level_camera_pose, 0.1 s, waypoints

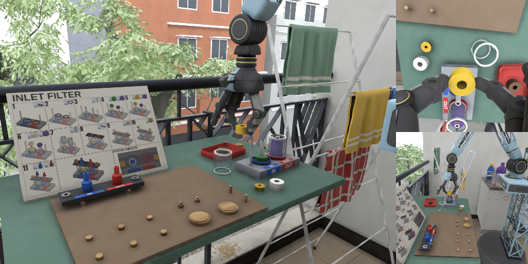R 140 218 868, 0 100 0, -61 0 79, 35, tips 0 -31 176, 30 100 175, 0 28 177, -30 102 174. Base. Camera 386, 0 27 96, 100 -2 0
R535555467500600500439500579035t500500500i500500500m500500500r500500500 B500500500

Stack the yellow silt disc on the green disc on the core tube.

R541551471501600500439500579021t500511497m500483495r500507495
